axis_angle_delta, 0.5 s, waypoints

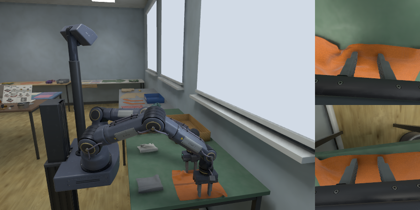R 590 -347 21, 0 0 -100, -100 5 0, 40. L 601 -139 20, 0 -1 -100, 100 -5 0, 40. Base. Camera 198 -1098 688, 19 95 -25, 98 -20 0

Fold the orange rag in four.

right position: 0.0 0.0 -0.7
left position: 0.0 0.1 -0.6; rotation: 0.85 0.05 -0.52 0.9
base: 0.0 0.0 0.0
